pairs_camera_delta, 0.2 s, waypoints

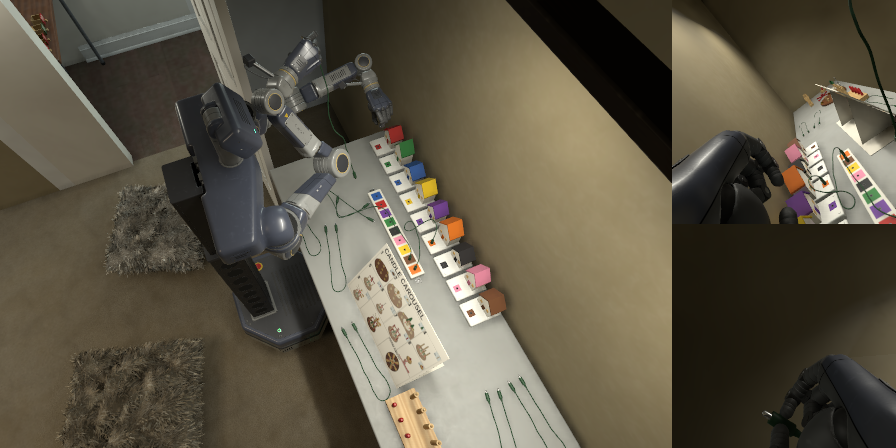R -80 -517 1204, 15 -64 75, 70 -47 -54, 1, tips 19 34 107, 19 56 109, 6 45 63, -10 43 56, -22 42 51. L 166 -369 1611, 21 80 56, -31 -49 81, 12, tips 18 -28 106, 18 -65 107, 7 -44 75, -10 -41 66, -21 -39 59. Base. Camera 1607, -3 -45 -89

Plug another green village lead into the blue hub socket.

R: position x=+1 y=-2 z=-3 grip=-1 thumb thumb_x=+0 thumb_y=+6 thumb_z=-3 index index_x=+1 index_y=-5 index_z=-3 middle middle_x=+0 middle_y=+0 middle_z=+0 ring ring_x=+0 ring_y=+0 ring_z=+0 little little_x=+0 little_y=+0 little_z=+0 | L: position x=+1 y=-2 z=-4 grip=+1 thumb thumb_x=+0 thumb_y=+1 thumb_z=+0 index index_x=+0 index_y=+0 index_z=+0 middle middle_x=+0 middle_y=+0 middle_z=-1 ring ring_x=+0 ring_y=+0 ring_z=+0 little little_x=+0 little_y=+0 little_z=+0 | base forward=+0 left=+0 turn_left=+0.0
